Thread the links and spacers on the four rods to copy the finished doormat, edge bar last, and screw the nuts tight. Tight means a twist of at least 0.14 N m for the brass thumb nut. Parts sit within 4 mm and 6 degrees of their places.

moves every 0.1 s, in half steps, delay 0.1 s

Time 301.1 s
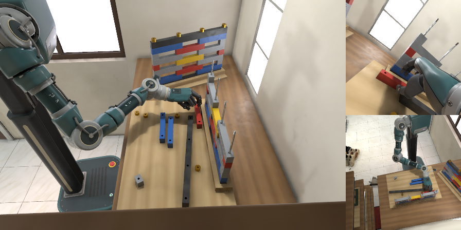C544 R514665440553585502585447502035t515522624i524572625m506572625r491540566l479539560e418635370

R513520498501502498500
R514526499
R512524500500500500500
R509520500
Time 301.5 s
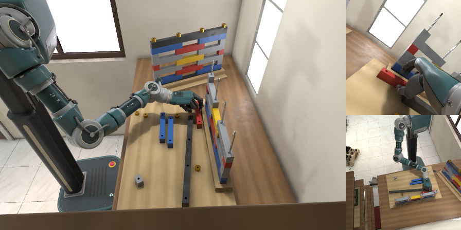C544 R517670440553585502585447501035t515522624i524572625m506572625r491540566l479539560e418636372

R508520502t500502501i500497500m500497500
R508518502t500504501i500495500m500495500
R508514502m500495500
Rt500505500i499500500m500499500
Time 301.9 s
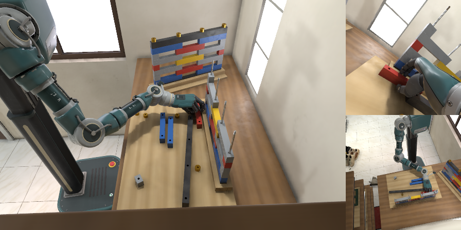C544 R519674440553585502585447501028t515525625i524568625m506568625r491540566l479539560e419636374

Rt500506500i500501500m500501500
R497504501t500502499i500499500m500499500
Rt500507498i500495499m500496499r500501499l500500499
Rr500500498l500500498
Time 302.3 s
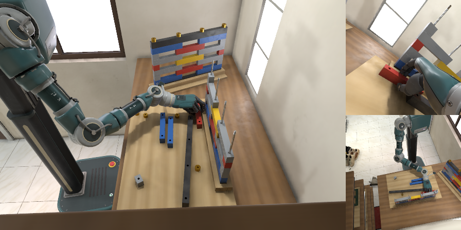C544 R519674440553585502585447501025t515528624i524568625m506569625r491540566l479539560e419636374

Rr500500497l500500497
R496500500
R488486500r499501498l500501498
R480466498m500496499
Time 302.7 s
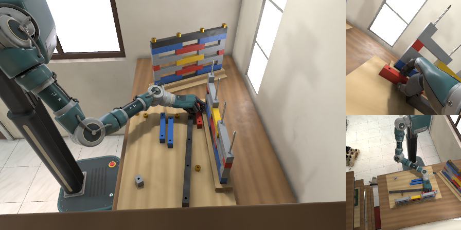C544 R518673440553585502585447501022t515530624i524566625m506567625r490540563l478539557e418636374

R476438494t501507498i499496499m500496499r500501498l500501498e499492470
R476418485t501507498i500496499r500501498e503486461
R487406470501500503500t501508498m500496499r500501498l501500498e513478452
R500402454501500507500t500509498i500495499r500501498e522470448
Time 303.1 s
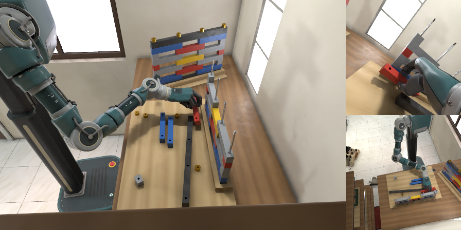C544 R514659436552585502585448501019t516531624i524565625m507565625r490541560l478540555e419634366

R511398447498500508500t500510497i499495499m500495498r500501498l500501498e529462447
R512400445498500508500t501512497i499494499r500501498e531458448
R511400447499498506500t501513496i499494499m499494498e530454450
R509400446501498507500t501515495i499493498m499493498r500500498l500500499e529452452
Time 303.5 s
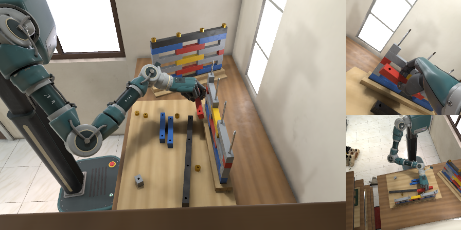C544 R516639425548588502588452502018t515531624i524564625m507565624r490542558l478541553e424625356

R510400444501500507500i499492498e529450456
R512402445499500506500e528448461
R512402445499500506500e527446464
R512400445498500508500e526444466
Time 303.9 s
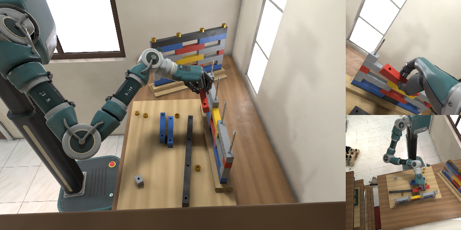C544 R519619413543590502590457502018t515532624i524564625m506564625r490542557l478541552e430615347

R517400445500500509500r499501499l500501499e528442470
R525408450500500509500
R544434462
R555464478
